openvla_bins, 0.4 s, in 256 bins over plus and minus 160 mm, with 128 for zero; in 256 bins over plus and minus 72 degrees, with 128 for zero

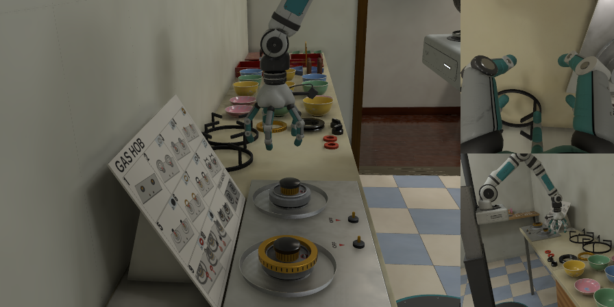R 123 -45 1308, 4 93 35, -82 23 -52, 116, tips 0 -66 147, 63 -20 146, 39 53 147, -39 54 147, -63 -20 146. Base. Camera 521, -4 -93 -35

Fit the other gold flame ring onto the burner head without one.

132 100 201 128 128 128 187 128 128 128 128 128 128 128 128 128 128 128 128 128 128 128 128 128 128
